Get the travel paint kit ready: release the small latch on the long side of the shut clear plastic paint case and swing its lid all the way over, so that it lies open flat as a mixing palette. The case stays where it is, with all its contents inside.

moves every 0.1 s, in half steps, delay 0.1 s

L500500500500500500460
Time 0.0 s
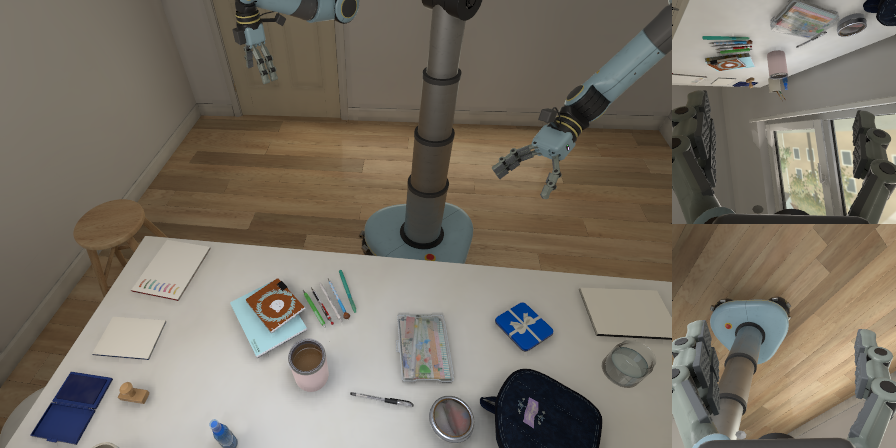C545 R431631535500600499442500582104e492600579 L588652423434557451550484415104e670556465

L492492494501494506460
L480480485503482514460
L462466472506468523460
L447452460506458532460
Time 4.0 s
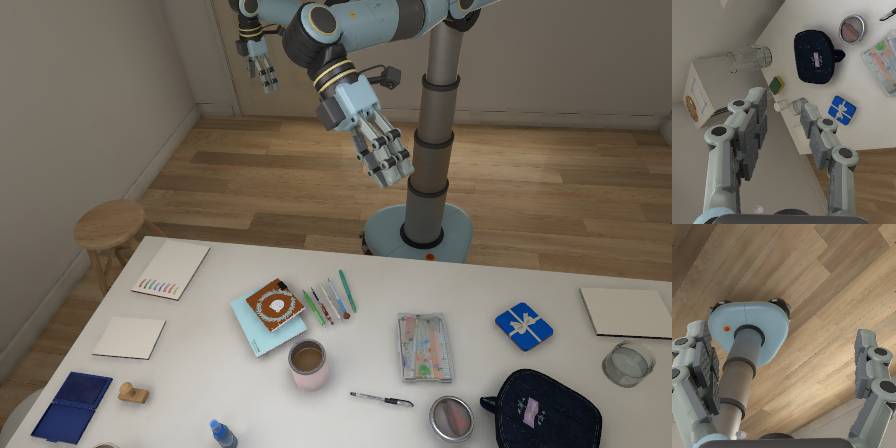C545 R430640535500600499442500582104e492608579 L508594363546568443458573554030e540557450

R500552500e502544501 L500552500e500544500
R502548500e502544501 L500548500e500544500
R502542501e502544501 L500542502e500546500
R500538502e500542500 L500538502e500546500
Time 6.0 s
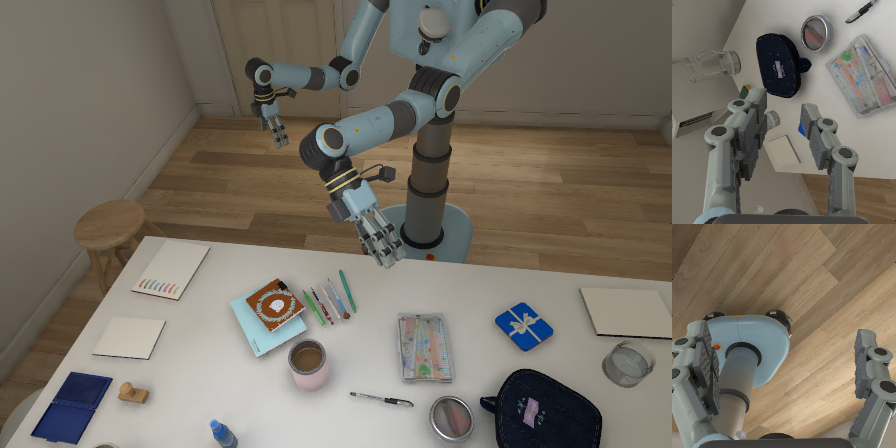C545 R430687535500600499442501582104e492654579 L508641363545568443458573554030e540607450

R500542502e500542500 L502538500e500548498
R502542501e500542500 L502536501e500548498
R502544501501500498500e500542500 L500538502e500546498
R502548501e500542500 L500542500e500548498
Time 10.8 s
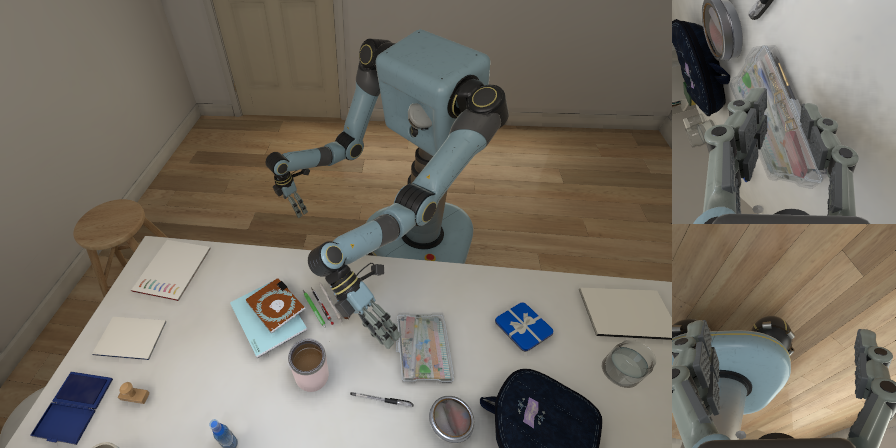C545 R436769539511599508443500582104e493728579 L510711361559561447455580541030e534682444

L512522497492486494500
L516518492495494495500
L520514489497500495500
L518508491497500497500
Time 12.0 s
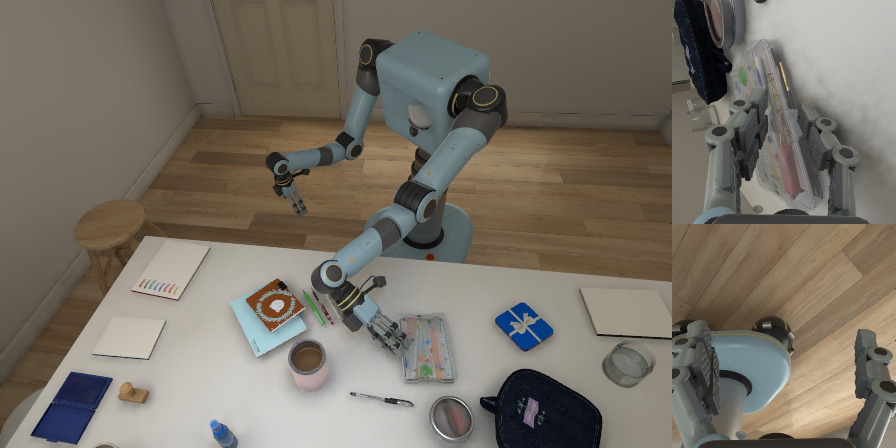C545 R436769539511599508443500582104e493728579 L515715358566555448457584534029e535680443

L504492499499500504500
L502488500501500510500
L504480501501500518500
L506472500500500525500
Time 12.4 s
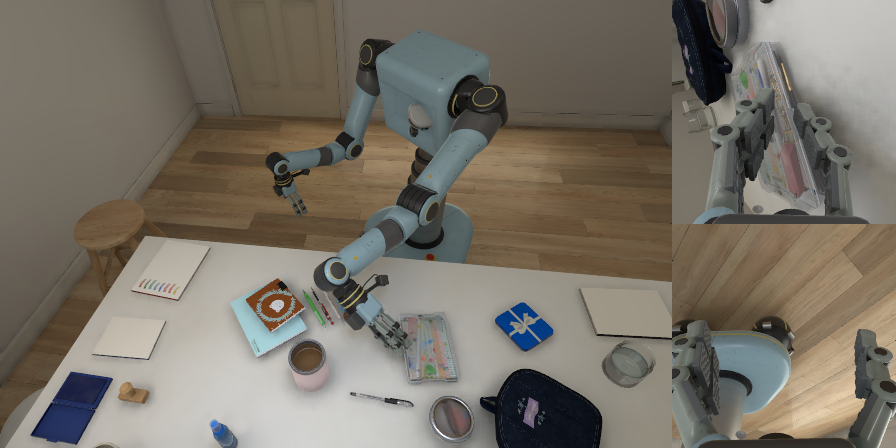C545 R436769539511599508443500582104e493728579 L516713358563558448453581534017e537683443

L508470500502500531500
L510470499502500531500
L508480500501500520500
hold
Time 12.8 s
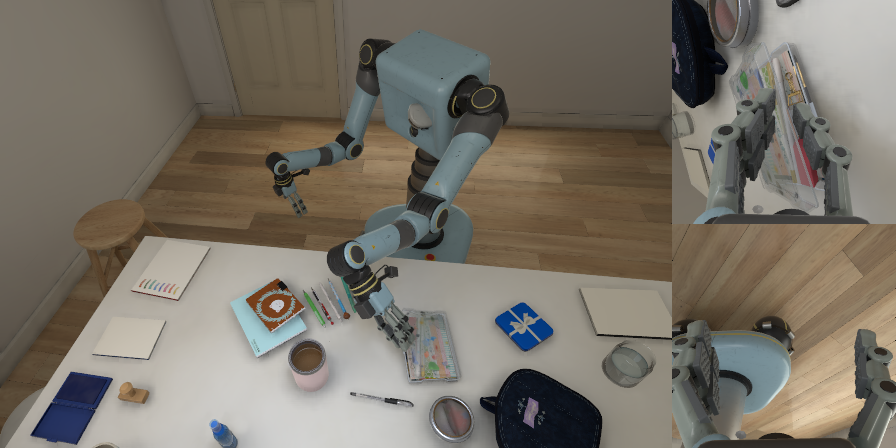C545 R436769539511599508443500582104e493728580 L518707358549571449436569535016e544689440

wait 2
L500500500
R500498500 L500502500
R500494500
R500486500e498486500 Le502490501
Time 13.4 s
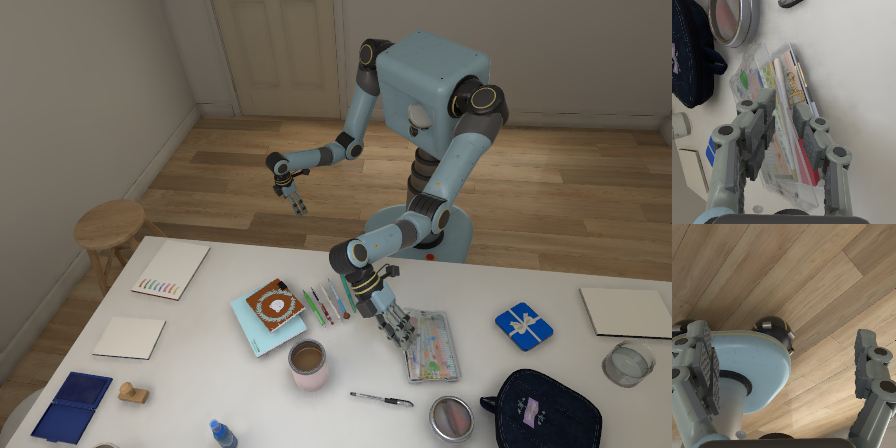C545 R436769539511599508443500582104e493728579 L518707358549571449437569535016e544689440

R500480500e500476500 L500502500e505482505
R500476500e500470502 Le505476505
R500472500e500468502 Le506474507
R500466500e500464502 L500504500e506470507
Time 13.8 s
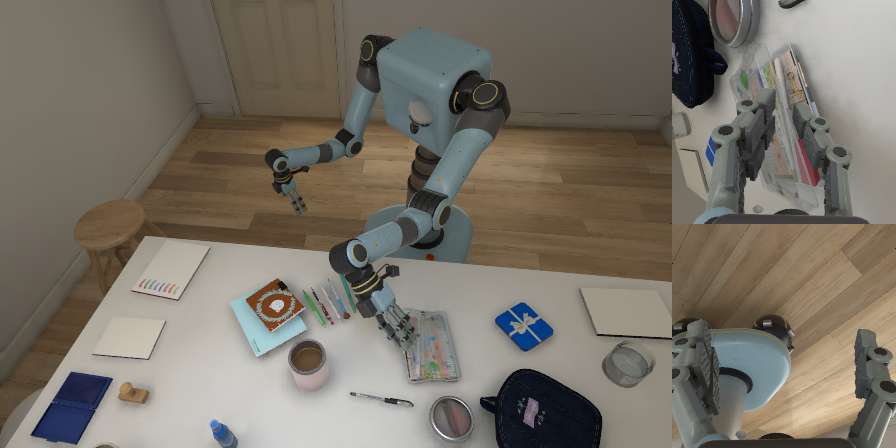C545 R436764539511599508443500582104e493722579 L518707358549570449437569534016e544684442

R500464500e500460502 Le506464507
R500462500e500456502 Le506460507
R502458500e500454502 Le506456507
R502458501e502454501 Le503454505
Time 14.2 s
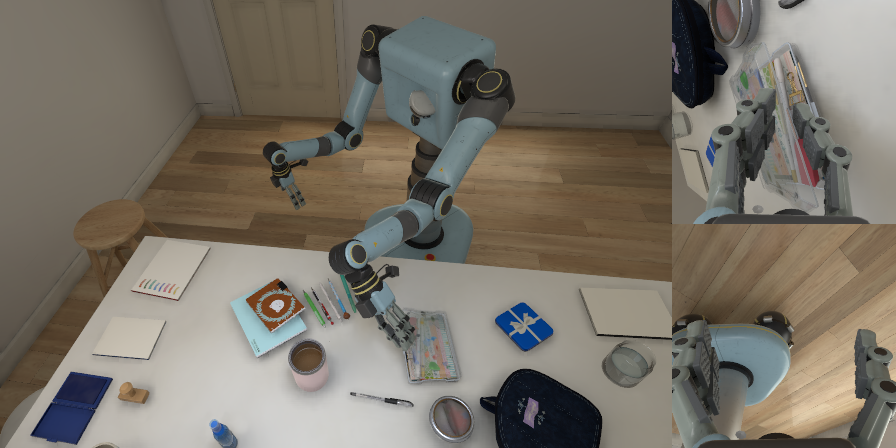C545 R436756539511599508443500582104e493713579 L518707358549570448437569534016e545675443

R502458500e500454502 Le503452505
R500460500e500454502 Le501450504
R500462500e500456502 Le500446502
R500466502e500460502 L500500500e498448500
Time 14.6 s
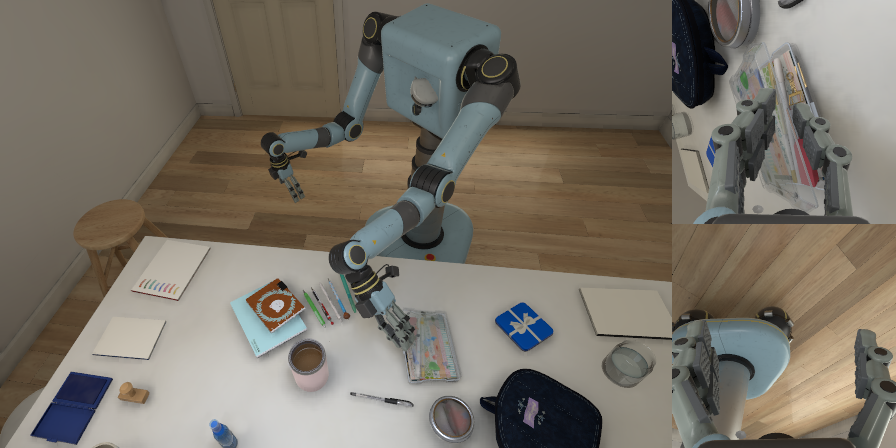C545 R436747539511599508443500582104e493703580 L518707358549570448437570534016e545664445

R502470500e500466502 Le498452500
R502474500e500470502 L500500500e498456499
R500478500e500476502 Le498460499
R500484502e500482502 L500498500e497468497
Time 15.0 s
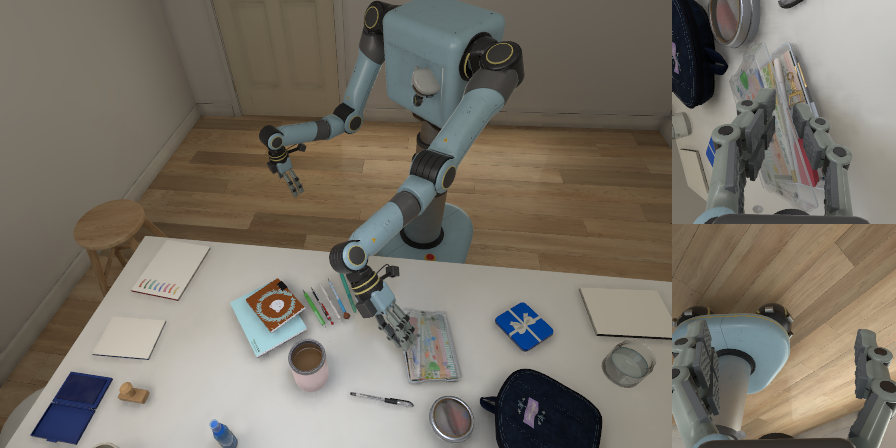C545 R436741539511599508443500582104e493698580 L518707358549570448437570534016e544656445

R502490501e500490502 Le500480498
hold
hold
L503488497501500514500
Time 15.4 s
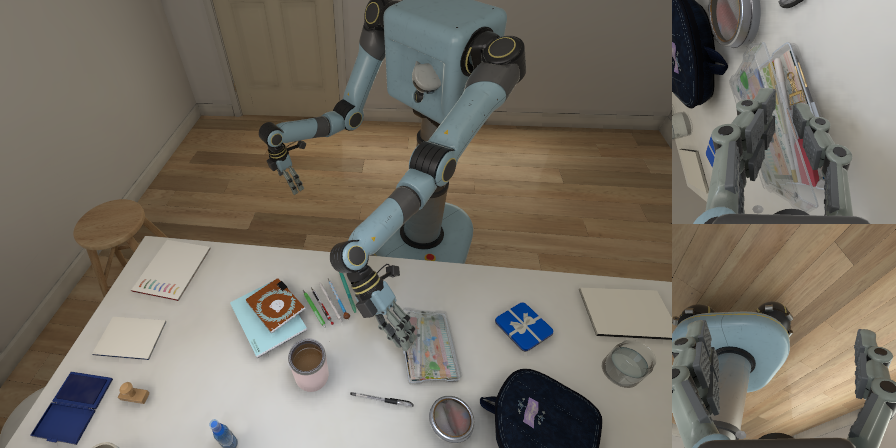C545 R436739539511599508443500582104e494695580 L518707358549570448437569534016e543651444

L508476498503500528500
L516470498504500534500
L518470498503500536500
L522468498503500536500
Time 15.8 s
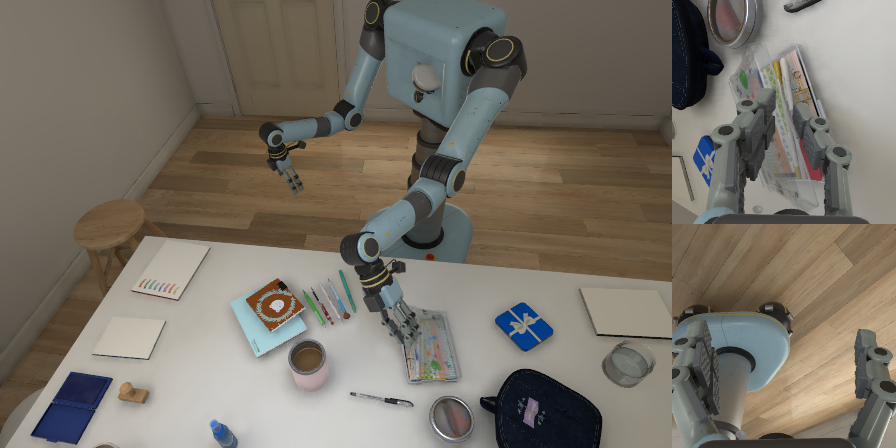C545 R436739539511599508443500582104e494695580 L520702358535579449425556535016e556665444

L524470498504502538500
L526470498504502538500
L526472498504500538500
L528474497504500538500
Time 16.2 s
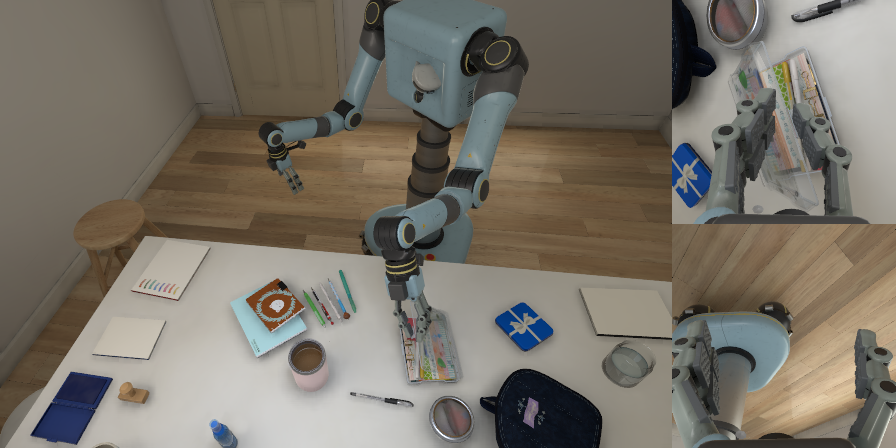C545 R436739539511599508443500582104e494695580 L525696358515585450414536536016e568670441

L532478496504502538500
L526482498503502530500
hold
L500498500501500504500
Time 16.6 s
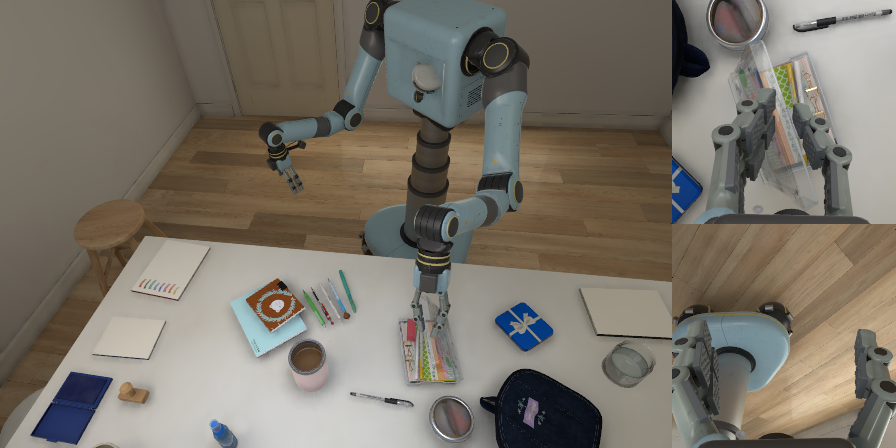C545 R436739539511599508443500582104e494695580 L531691357492587451408512536016e587671436

L498500500
hold
L502498500501500504510
L512496499501500514500
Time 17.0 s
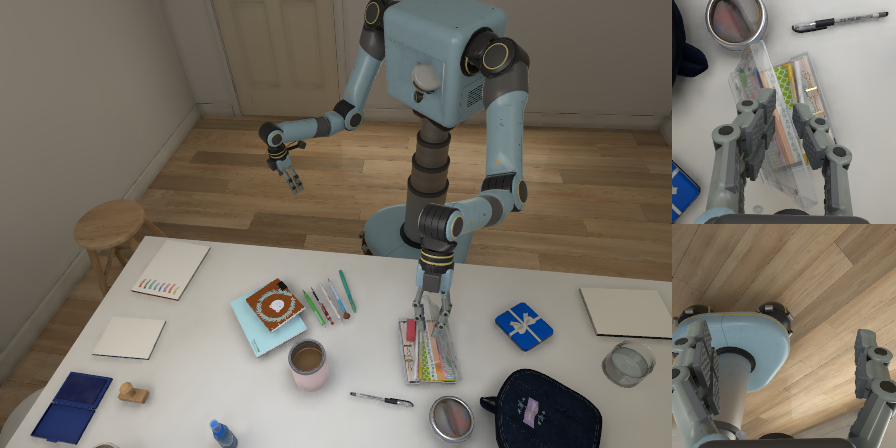C545 R436739539511599508443500582104e494695580 L531691357491587452407511536016e588671436

L526490496502500526496
R500498500 L536484495502500532500
L536484497500500533500
L537486499500502533500
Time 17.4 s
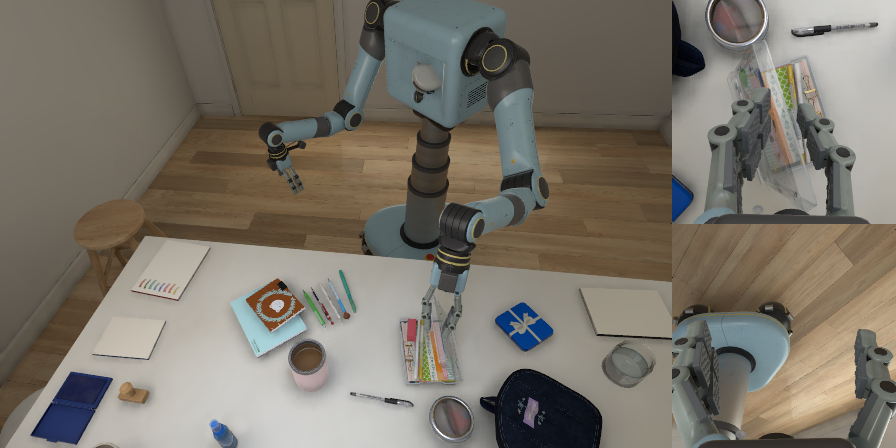C545 R436739539511599508443500582104e493695580 L536689356475584452407493536020e608666434

L537488499502502532500
L539492498502502532500
L537494499502502531500
L523494500501500520500
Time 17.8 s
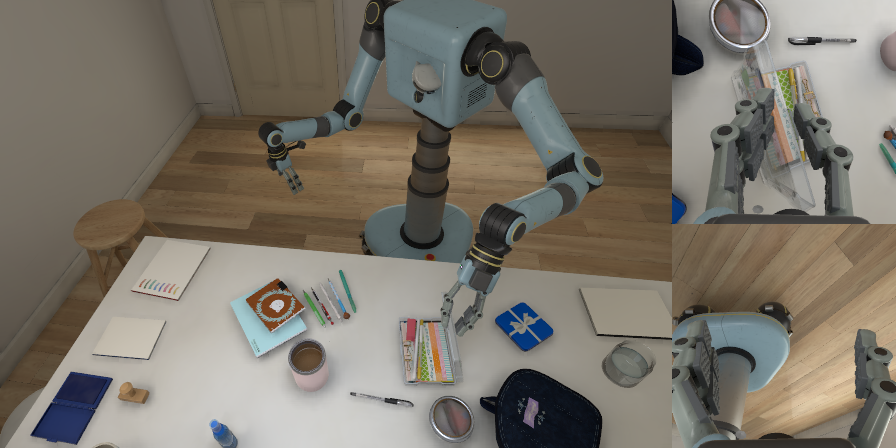C545 R436739539511599508443500582104e493695580 L543687356458577453411473536018e628655433

hold
R500500500
hold
hold
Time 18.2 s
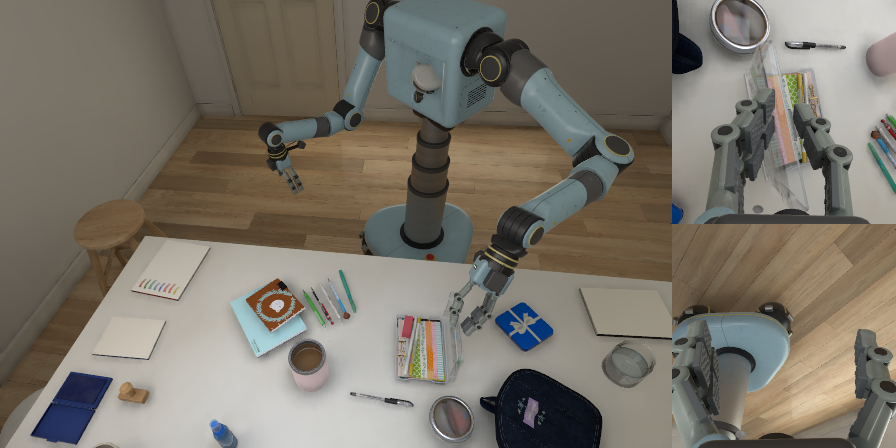C545 R436739539511599508443500582104e493695580 L545687356451574453413465536017e636645433

hold
L500498502500502500521
hold
L500498500500500500500
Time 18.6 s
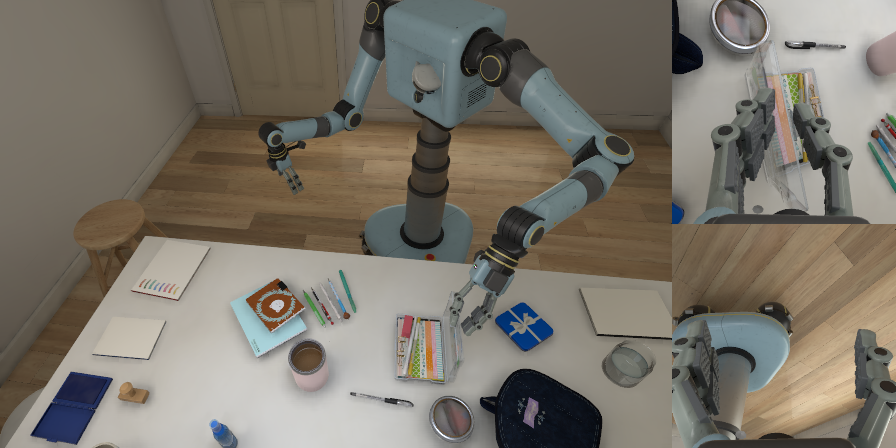C545 R436739539511599508443500582104e494695580 L546687356451574454414465536022e636645433

hold
L500500500
L498508492
L496518484502498501500
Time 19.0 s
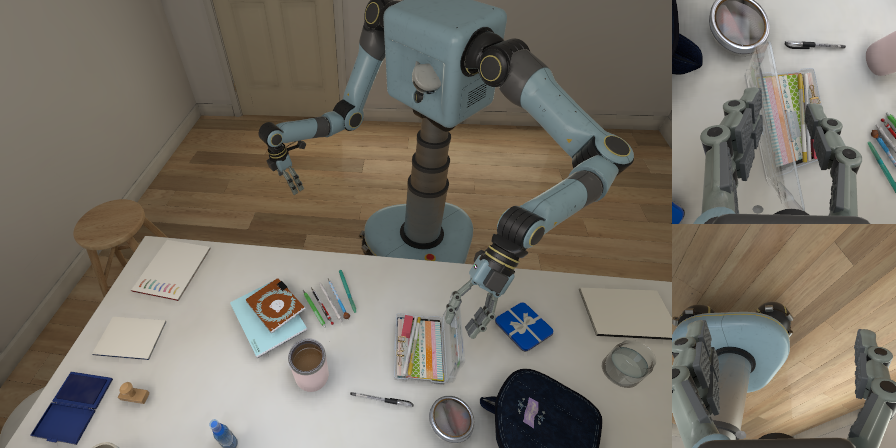C545 R436739539511599508443500582104e494695580 L546687356451574454414465536038e636645433

L505514486507494502500
L521502493509488504500
L540496494517476508500
L550502494526466512500
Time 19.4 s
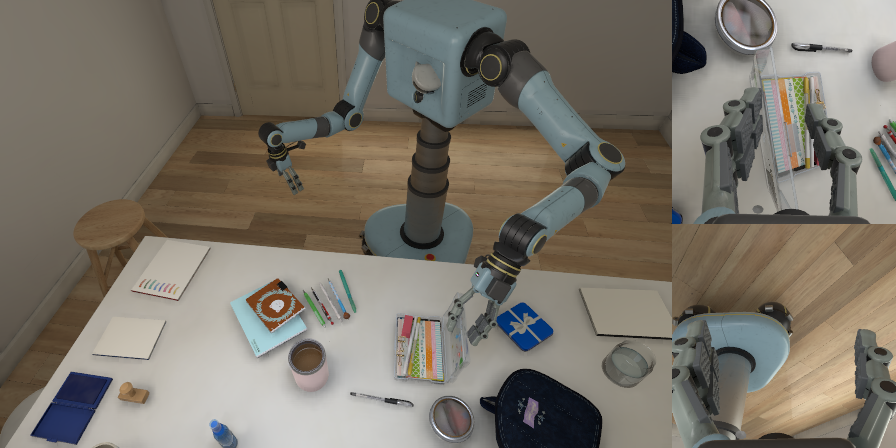C545 R436739539511599508443500582104e494695580 L547689353452575455413462530038e634648433

L554516493526472504500
L554530495523486494500
L550542495521496486500
L543550497520504482500
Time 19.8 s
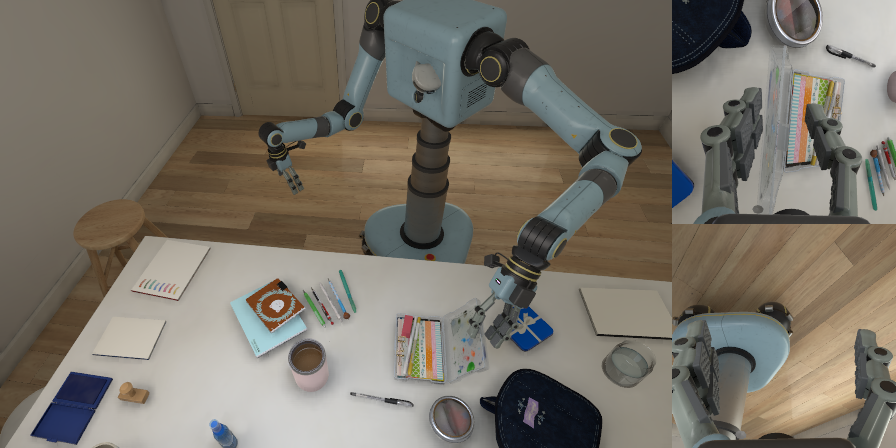C545 R436739539511599508443500582104e494695580 L559693352458581460410457506038e637641432

L533552502518508483500
L528550505516508483500
L524542506514506488500
L518536506511504493500
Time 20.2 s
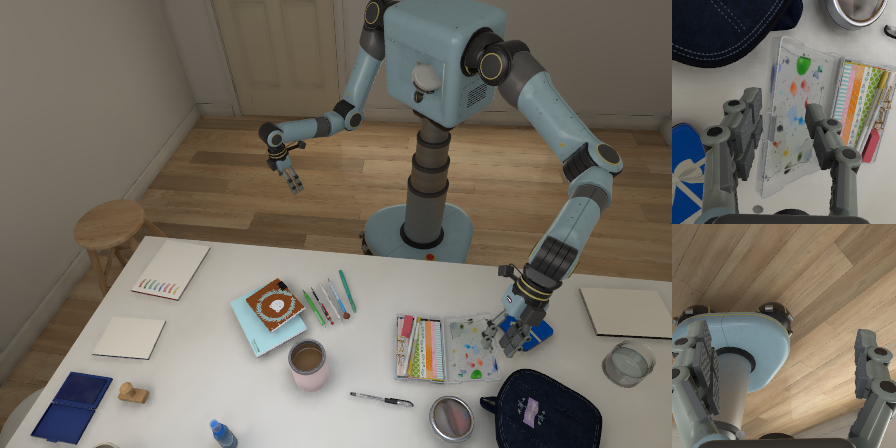C545 R436739539511599508443500582104e494695580 L567704352467591474406467504038e631651432

L516532504507502496500
L513530503504500499500
L509526502502500500500
L504522501
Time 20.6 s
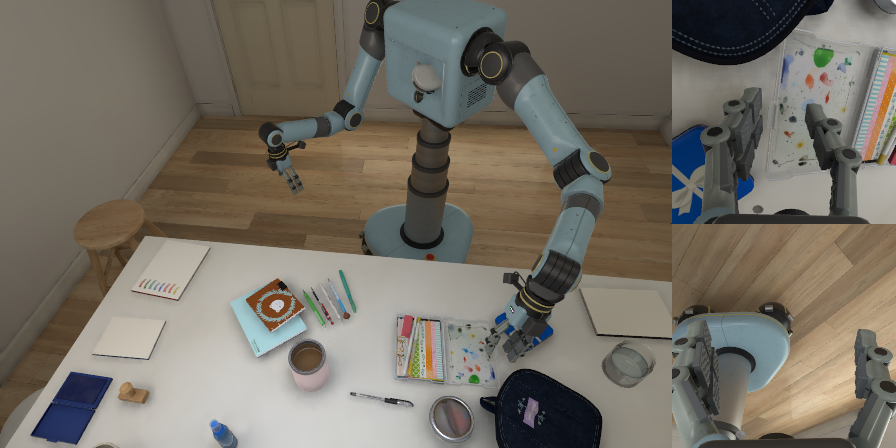C545 R436739539511599508443500582104e494695580 L570711353469593480405469504038e628655433

L502512500
hold
L500498502
hold
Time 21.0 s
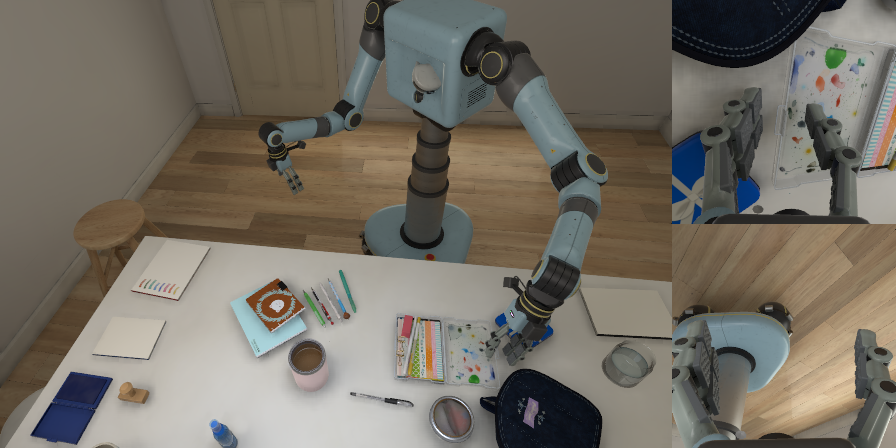C545 R436739539511599508443500582104e494695580 L571714353469593481405469504038e627656433

hold
L502496500
L502490500
L502472500
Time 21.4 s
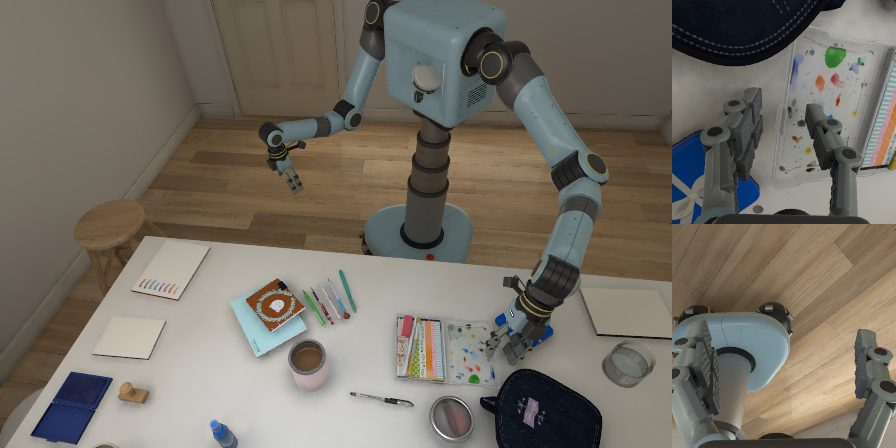C545 R436739539511599508443500582104e494695580 L571714353469593481405469504038e627656433

L500454500
L493434496492496494500
L484424487484492485500
L476422479481490480500
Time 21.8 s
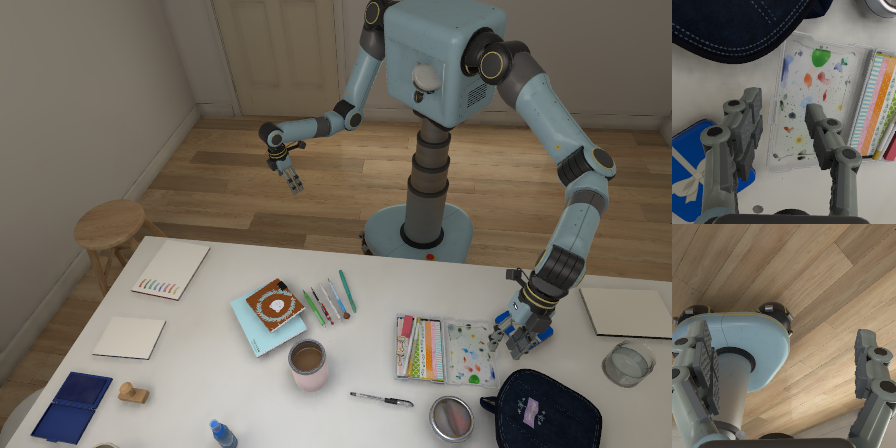C545 R436739539511599508443500582104e494695580 L570705352471593478404471504038e629651432

L473426476478488479500
L476440479481488480500
L482456484483490484500
L487476491
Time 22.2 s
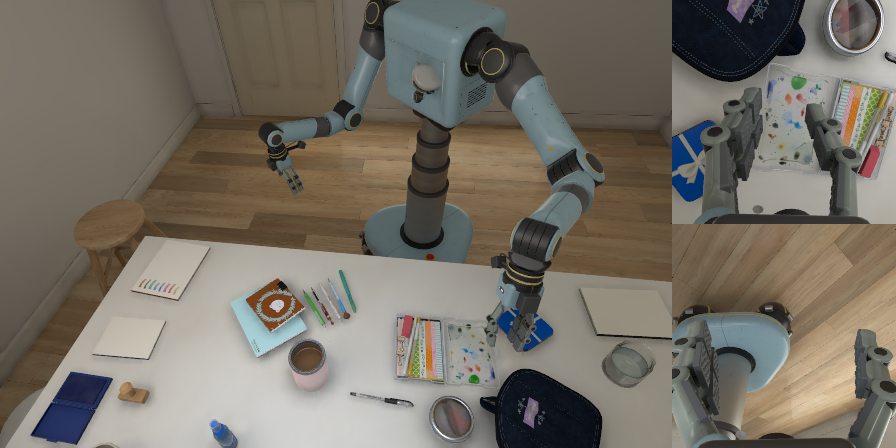C545 R436739539511599508443500582104e494695580 L565689348488592462401486499038e621654430

L495492497
hold
hold
hold
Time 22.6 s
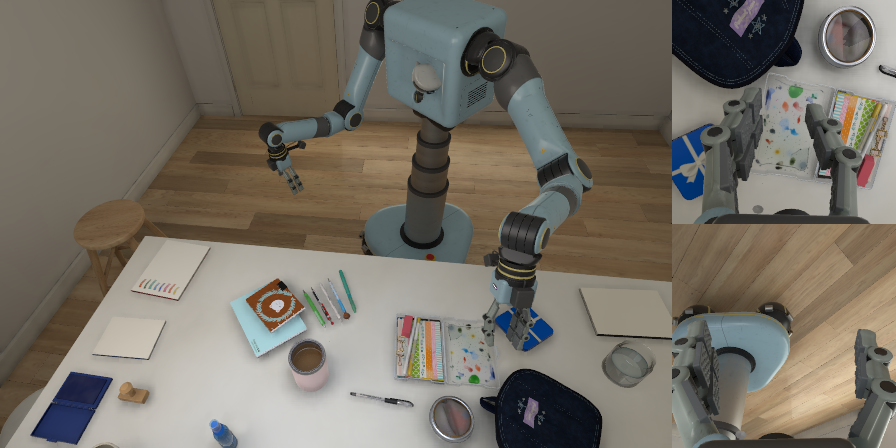C545 R436739539511599508443500582104e494695580 L564686346492591459401490497038e617655429

hold
hold
hold
hold
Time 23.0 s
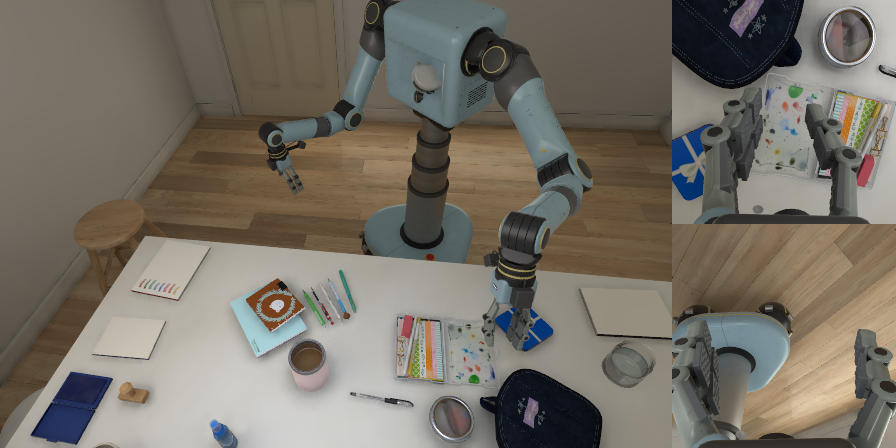C545 R436739539511599508443500582104e494695580 L564686346492591459401490497038e617655429

hold
hold
hold
hold
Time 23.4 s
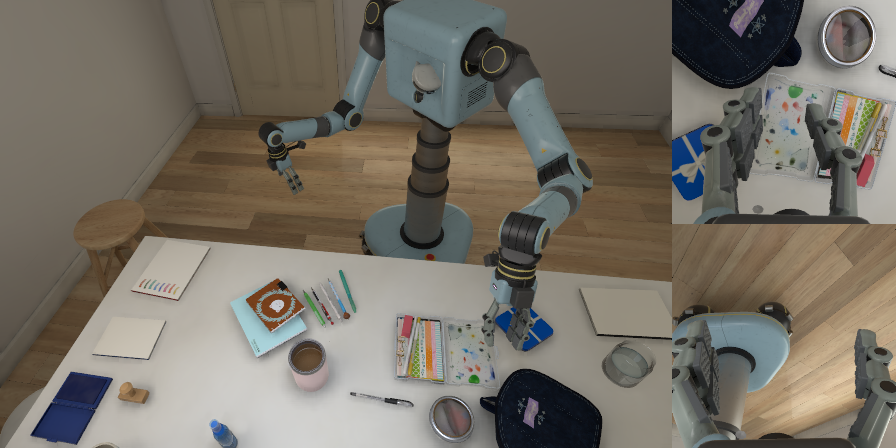C545 R436739539511599508443500582104e494695580 L564686346492591459401490497038e617655429

done
